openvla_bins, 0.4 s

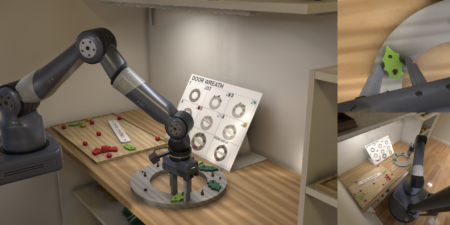R 36 248 1282, 2 95 30, -67 -21 72, 46. Base. Camera 1460, -3 -95 -30

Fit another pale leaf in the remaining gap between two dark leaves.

128 112 124 128 128 128 106 128 128 128
